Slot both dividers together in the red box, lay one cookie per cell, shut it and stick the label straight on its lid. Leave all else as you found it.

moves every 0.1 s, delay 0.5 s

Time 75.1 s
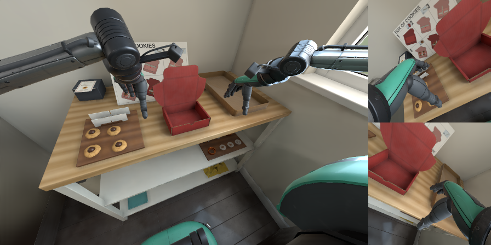C544 R554569351500600501467499594096t515488623i521606624m504606625r487607622l472604602e618506265 L468562335499600500534500406096t515512623i521394624m504394625r487393622l472396602e405532268

hold
Rm500498500
Ri498500500m500481499r500489501l500498501
Ri496500500m500456485r500458494l502476507
Ri495500500m502446462r502437467l506446496
Rm502460457r503451448l507440468
Ri498500500m502484470l505463455
Rl501490466
Rm500499494
Rm500500496r500500498l500502495
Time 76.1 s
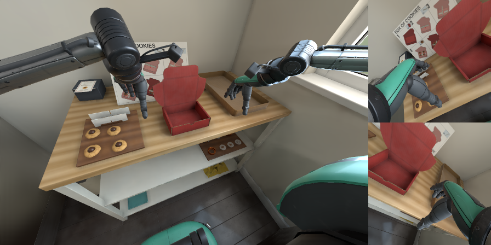C544 R554569351500600501467499594080t515488623i517606624m504560608r488561612l474575609e618506265 L468562335499600500534500406096t515512623i521394624m504394625r487393622l472396602e405532268

Rr500501496l501501497 B500505497
B501518491
R498499499r500500498 B503532484
Rr500500499 B503537482
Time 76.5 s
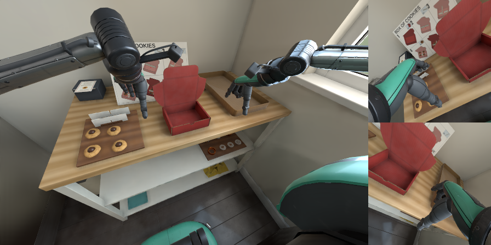C544 R554569351500600501467499594072t515488623i515605624m506544577r490540570l478538563e618506265 L468562335499600500534500406096t515512623i521394624m504394625r487393622l472396602e405532268

B503531485
B501516492
hold
hold
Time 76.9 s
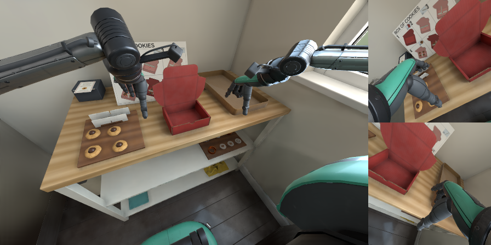C544 R554569351499600500467499594072t515488623i515606624m506544575r490540567l479539560e616506264 L468562334498600500534500406096t515512623i521394624m504394625r487393622l472396602e403532268

hold
hold
hold
hold
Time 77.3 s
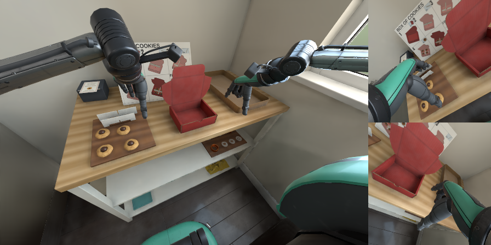C544 R555568351501600501467499594072t515488623i515606624m506544575r490540566l479539560e619506265 L468563335500600500534500406096t515512623i521394624m504394625r487393622l472396602e406532268

hold
hold
hold
hold
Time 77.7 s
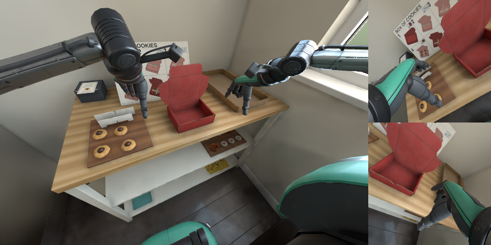C544 R554568351500600501467499594072t515488623i515606624m506544575r490540566l479539560e619506265 L468562335499600500534500406096t515512623i521394624m504394625r487393622l472396602e406532269

Re503507501
Re507520502
Re509529503
Re508531504
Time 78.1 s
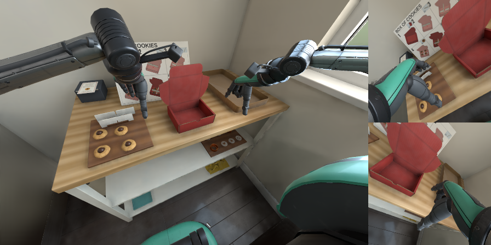C544 R554569351500600500467499594072t515488623i515606624m506544575r490540566l479539560e617506265 L468562335499600500534500406096t515512623i521394624m504394625r487393622l472396602e405532268

Re506527504
Re504523504
Re502519504
Re502515502
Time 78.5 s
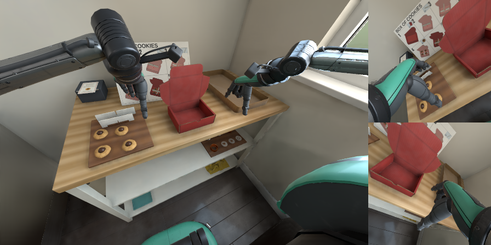C544 R554569351500600500467499594072t515488623i515606624m506544575r490540566l479539560e620513266 L468562335499600500534500406096t515512623i521394624m504394625r487393622l472396602e405532268

Re501515503
hold
R499499500e500509503
Re500510503
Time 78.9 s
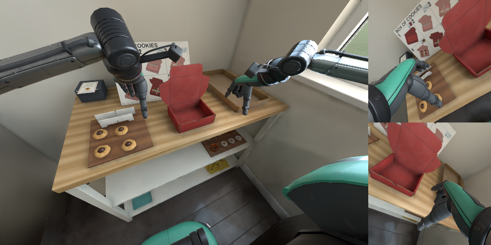C544 R554569351500600501467499594072t515488623i515606624m506544575r490540566l479539560e622523267 L468562335499600500534500406096t515512623i521394624m504394625r487393622l472396602e405532268

Re501511502
hold
Re500507502
hold
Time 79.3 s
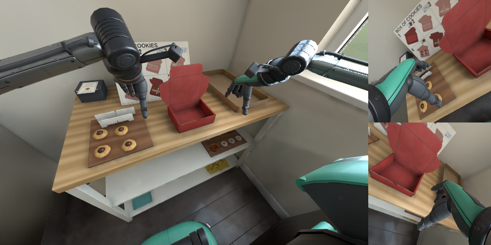C544 R554569351500600500467500594072t515488623i515606624m506544575r490540566l479539560e622528268 L468562335499600500534500406096t515512623i521394624m504394625r487393622l472396602e405532268

Re500509502 Le500501500
hold
Re500507502 Le500500499
hold
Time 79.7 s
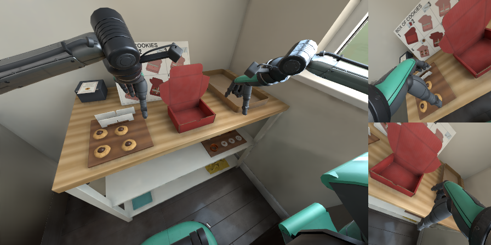C544 R554568351500600500467500594072t515488623i515606624m506544575r490540566l479539560e622531268 L468562334499600500534500406096t515512623i521394624m504394625r487393622l472396602e405532268

Re499508502 Le500501500
hold
Re499508502 Le500501500
hold
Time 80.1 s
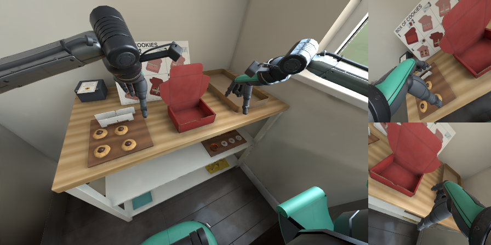C544 R554569351500600500467500594072t515488623i515606624m506544575r490540566l479539560e622534269 L468562334499600500534500406096t515512623i521394624m504394625r487393622l472396602e405532268

Re498508501
Re499510502 Le500497500
Re498511502
Re498509502
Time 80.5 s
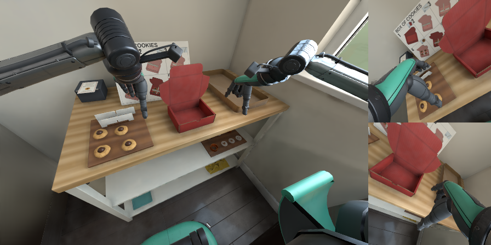C544 R554569351500600500467500594072t515488623i515606624m506544575r490540566l479539560e622537269 L468562335499600500534500406096t515512623i521394624m504394625r487393622l472396602e405533268

Re498509502
R500499500
hold
hold
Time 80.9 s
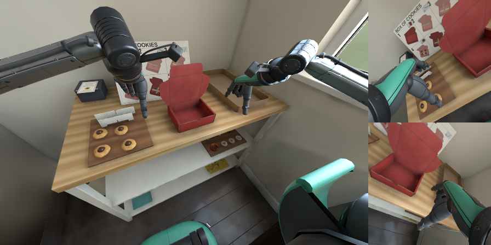C544 R554568351500600500467499594072t515488623i515606624m506544575r490540566l479539560e622541270 L468562334499600500534500406096t515512623i521394624m504394625r487393622l472396602e405532268

hold
R491489498501499499500t500504501i500496501 L493497498
R480480496t500510502i500491502 L486495497
R466477494501499500500t500511501i500489501 L478493496
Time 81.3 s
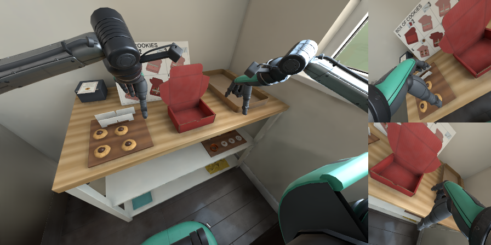C544 R554569351500600500467500594072t515488623i515606624m506544575r490540566l479539560e621543271 L468562335499600500534500406096t515512623i521394624m504394625r487393622l472396602e405532268

R454482493502499500500t500513500i500487500 L474493495
R448487493502499500500t500510500i500489500e483461530 L471492495500501500500
R446491494502499500500t500511500i500488500 L470491495
R446495494502499500500t500512500i500488500 L469490495
R446496495502499500500t500511500i500488500 L469490495
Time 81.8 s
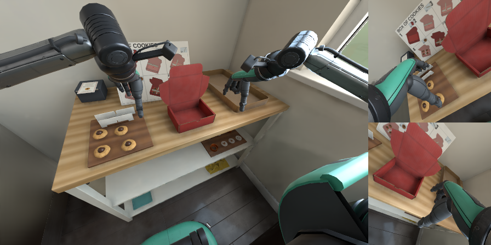C544 R547562350500600502466499594058t515497625i515596626m506544575r490540566l479539560e620535275 L463561334499600500534500406096t515512623i521394624m504394625r487393622l472396602e401532266

R446500496502499500500t500510500i500495500 L468491494500500499500e483497478
R446501497t500507500i500495500 L469491494
R447503498t500504499i500492499m500500499r500500499l500500499e455473525 L469490494
R447505499501499501500t500499500i500498500e452477522 L470490494
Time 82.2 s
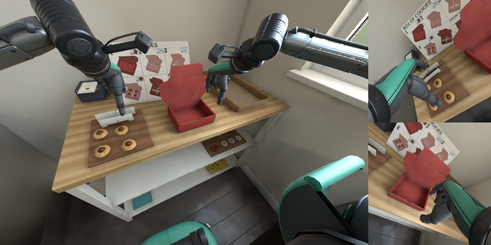C544 R524558348501600505465496593036t515511625i515580625m506544575r490540566l479539560e611519288 L450557331499600500533500406096t515512623i521394624m504394625r487393622l472396602e394532258

R447507501t500503499i500497499 L470489494
R447508502502500501500t501513498i501490498m500500498r500500498l500500498 L470489494
R448510503t500501500i500499500m500500501r500500501l500500501 L469489493
R449512505i499504501r500500501l500500501e449498513 L469489493
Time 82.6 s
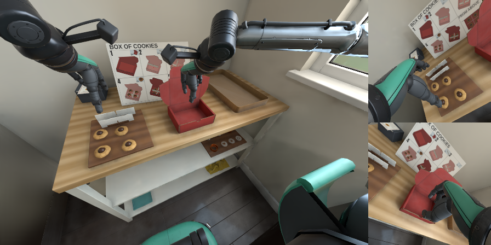C544 R501559347502600506464495593021t515521624i516572625m506544574r490540566l479539560e593506301 L437554329500600500533500406096t515512623i521394624m504394625r487393622l472396602e387531249

R450515507500499501500e449501510 L470488493
R450516509 L471488493501499501500
R452518512500499501500 L471488493
R454521515499500501500 L470489493
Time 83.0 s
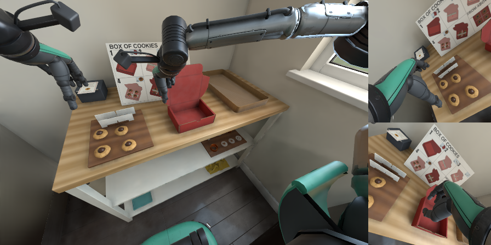C544 R479562347501600507463494593011t516528623i516565624m506544573r490540565l479539558e571502309 L424549326500600500533500406096t515512623i521394624m504394625r487393622l472396602e383531241

R456523519498499501500 L470489494
R458524523498499501500 L471489494
R462524527498498501500e457528497 L474490495
R466522528498498501500 L476490495e498495491
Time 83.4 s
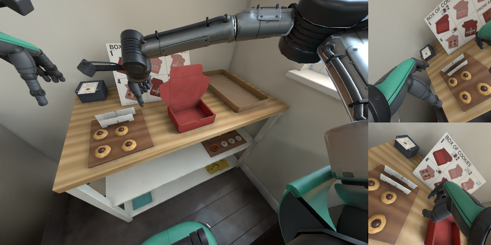C544 R457570351501600506462494592020t515522624i515571625m506544575r490540566l479539560e549505313 L412545324499600501534501406096t515512623i521394624m504394625r487393622l472396602e380531234

R472517521499497501500 L481492496
R479512512500497500500 L486494497
R490506506e488515496 L493497498
R498502504e498512501 L497498498
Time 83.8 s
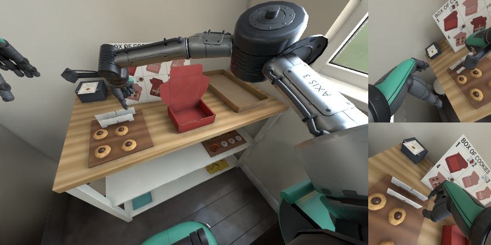C544 R439580359500600502461499592020t515522624i515571625m506544575r490540566l479539560e530516313 L400540321499600500534501406096t515512623i521394624m504394625r487393622l472396602e378530229

hold
hold
R501499501
L500500500
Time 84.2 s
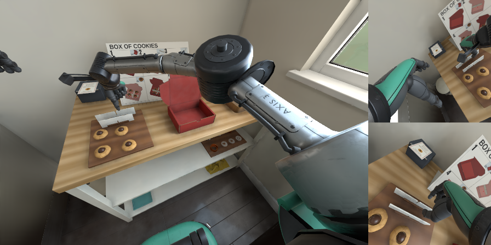C544 R429586365501600500457501590020t515522624i515571625m506544575r490540566l479539560e518525310 L393538320499600500534500406096t515512623i521394624m504394625r487393622l472396602e377529226

hold
hold
hold
R501510499t500503500i500497500e501511502
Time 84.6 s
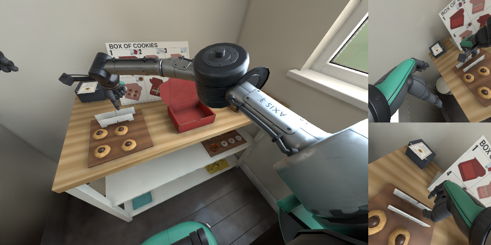C544 R429586365500600500458500591020t515522624i515571625m506544575r490540566l479539560e519527311 L393537320499600500534501406096t515512623i521394624m504394625r487393622l472396602e377529226

R501521499500501500500t500505500i500495500e502519502
R501525499t500505500i500495500e501522502
R500521500t500504500i500495500e502519500
R500512500t500504500i500495500e501513500
Rt500504500i500495500e501508500
Rt500504500i500495500
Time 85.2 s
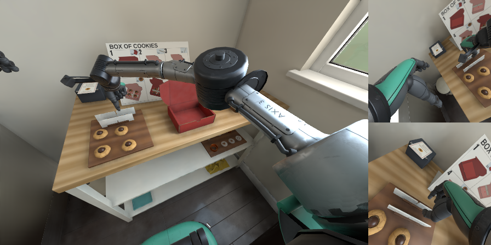C544 R430590365500600500458500591017t515524624i515569625m506544575r490540566l479539560e519531311 L393538320499600500534501406096t515512623i521394624m504394625r487393622l472396602e377529226

Rt500504500i501495500
Rt500504500i501494500
Rt500504500i501494500
Rt499504500i500494500
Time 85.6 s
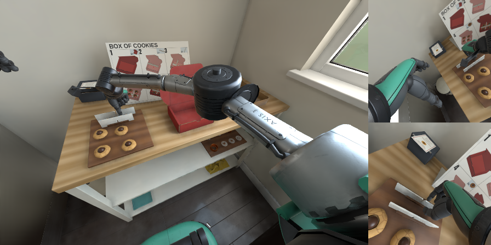C544 R430596365500600500458500591008t515530624i515562626m506544575r490540566l479539560e519536311 L393537320499600500534500406096t515512623i521394624m504394625r487393622l472396602e377529226

Rt499504500i500495499
Rt500504500
R500499500t500501499
Rt501504498i501495498m500500498r500500498l500500499
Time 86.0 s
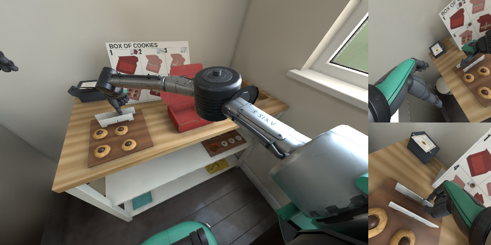C544 R430595365500600500459500591000t515535624i516556626m506544575r490540566l479539560e519537311 L393537320499600500534500406096t515512623i521394624m504394625r487393622l472396602e377529226

Rm500500497r500500497l500500497
Ri501495499m500500497
Rm500500497r500500497l500500498
R501498499m500500497r500501498l500501498
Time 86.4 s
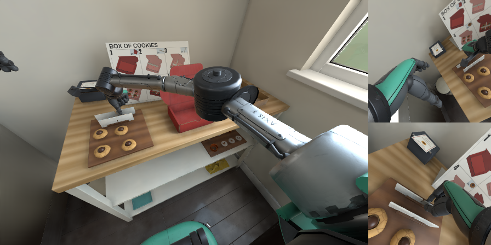C544 R430595365500600500459500591000t515537625i516553626m506544575r490540566l479539560e519537311 L393537320499600500534500406096t515512623i521394624m504394625r487393622l472396602e377529226

R501488499
R503477499
R512469495501499501500
R524466490
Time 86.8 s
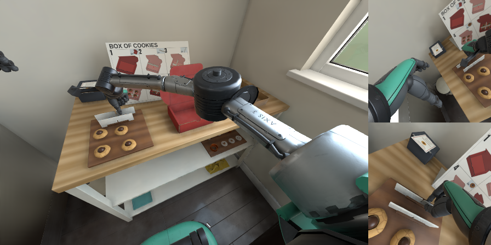C544 R430595365500600500459500591000t515537624i517552626m506544571r490540563l479539557e519537311 L393537320499600500534500406096t515512623i521394624m504394625r487393622l472396602e377529226

R538470485501499501500
R546479482501499501500
R551487482501499501500
R553493484
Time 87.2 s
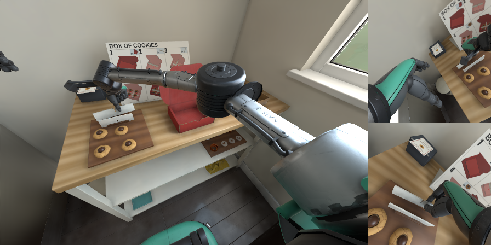C544 R432587364500600501458499591000t515537624i517551626m506544569r490541561l478540555e524533313 L393537320499600500534500406096t515512623i521394624m504394625r487393622l472396602e378529226

R555498488500500500500
R556501492e557499495
R556502499499499500500e555500491
R555503505e554501487
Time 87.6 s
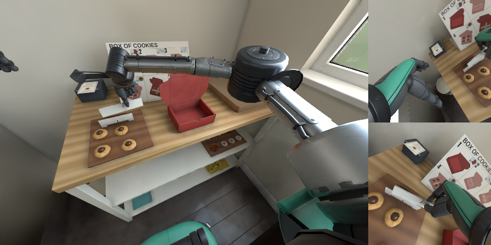C544 R449578357497600504457495590000t515537624i517551626m506544569r490541561l478540555e546527319 L393537320499600500534500406096t515512623i521394624m504394625r487393622l472396602e377529226

R555504511
R554501515500499500500
R552500518500498499500
R551500521500497499500
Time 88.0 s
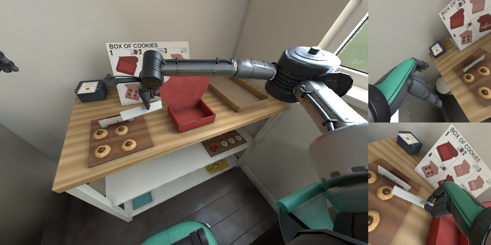C544 R472578354496600505457494590000t515537624i517551626m506544569r490541561l478540555e570527317 L393538320499600500534501406096t515512623i521394624m504394625r487393622l472396602e377529226

R549500523500497500500e532502479
R546501522500497500500
R536504518501497500500
R526508513501498500500
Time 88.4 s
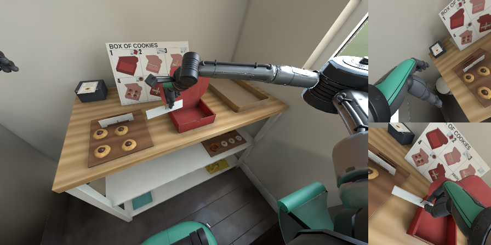C544 R495578360497600505455494589000t515537624i517551626m506544569r490541561l478540555e589529310 L393537320499600500534500406096t515512623i521394624m504394625r487393622l472396602e377529226

R514507507
hold
hold
hold
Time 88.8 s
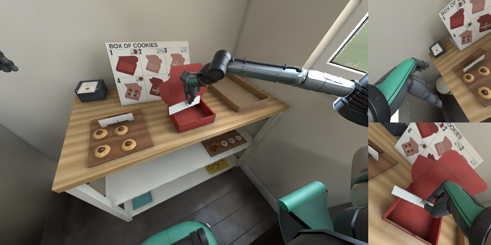C544 R513579369496600506451493587000t515537624i517551626m506544569r490541561l478540555e601530301 L393537320499600500534500406096t515512623i521394624m504394625r487393622l472396602e377529226

hold
hold
R501501499504500503500
R502502499507500505500
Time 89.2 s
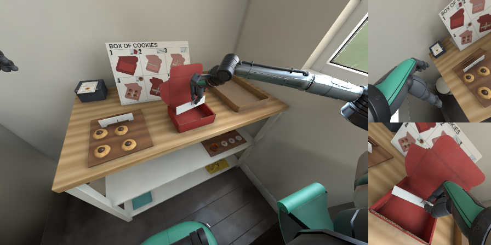C544 R517581370496600506450493586000t515537624i517551626m506544569r490541561l478540555e603531300 L393537320499600500534500406096t515512623i521394624m504394625r487393622l472396602e377529226

R503505498508499506500
R502507498507499506500
R502512498504500504500
R500516499502501502500
R500516499501503501500
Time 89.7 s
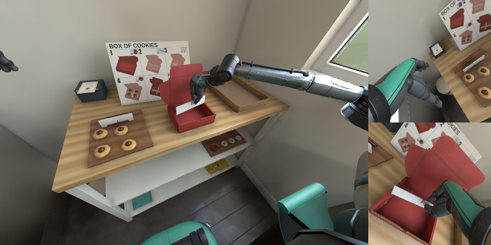C544 R517581370494599509450489586000t515537624i517551626m506544569r490541561l478540555e605532298 L393537320499600500534500406096t515512623i521394624m504394625r487393622l472396602e377529226

R500516498500506500500
R501517498499510500500
R501518498500512500500
R501517498500511500500
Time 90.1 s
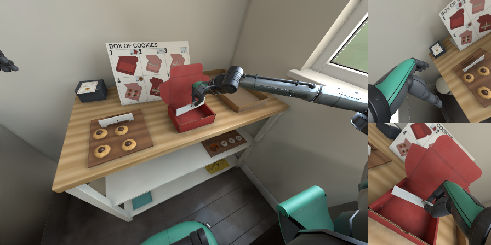C544 R518585370488598517451479585000t515537624i517551626m506544569r490541561l478540555e607535295 L393537320499600500534500406096t515512623i521394624m504394625r487393622l472396602e377529226

R500515498500508500500
R500509499e495501504
R500504499500502499500e498498502
Re499498501
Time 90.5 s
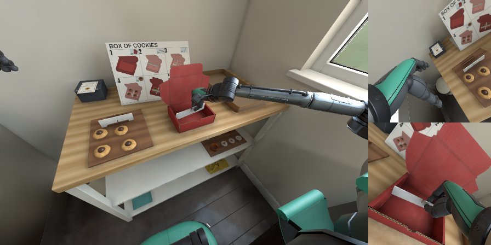C544 R518592370489598518461479589000t515537624i517551626m506544569r490541561l478540555e606537297 L393537320499600500534500406096t515512623i521394624m504394625r487393622l472396602e377529226

hold
hold
Rt501503500i500497499m500500499r500500499
Rt500501500i500499500m500500499
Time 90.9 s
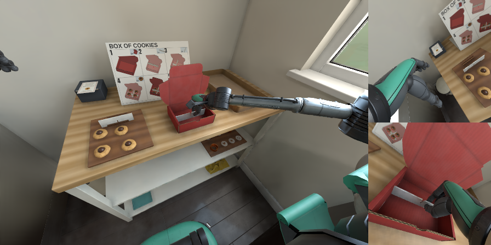C544 R518598369491598520469478593000t515537624i517551626m506544569r490541561l478540555e604538298 L393537320499600500534501406096t515512623i521394624m504394625r487393622l472396602e377529226

Rt500499500i500501500m500500501r500500501
Rt500498500i500501500m500500501r500500501
Ri500502500
hold
